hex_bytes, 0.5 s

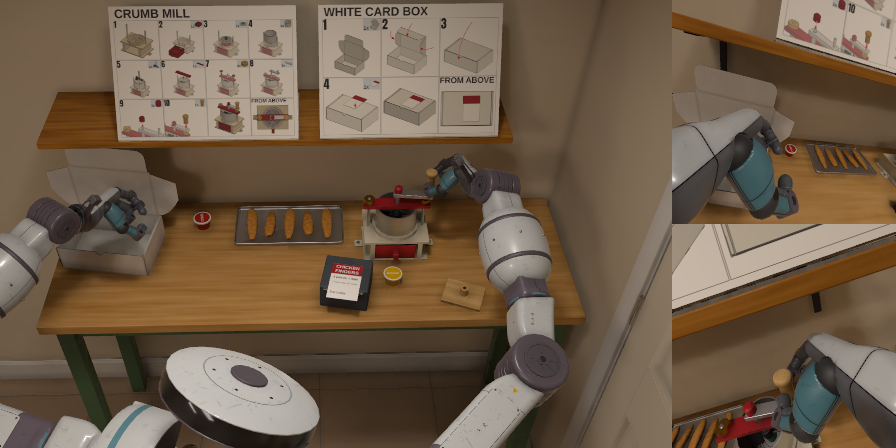R 241 1249 1456, -70 67 25, 35 1 94, 8, tips 25 37 133, 27 74 135, 9 56 78. L -454 1260 1322, 69 71 13, 19 0 -98, 22, tips 24 -29 133, 25 -88 135, 9 -54 93. Base. Camera 2303, 0 69 72, 100 -1 0

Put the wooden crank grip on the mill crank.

7E080181E800800800FFF800800800800800800800800800800800800800800800D01800800800800800800800800800800800800
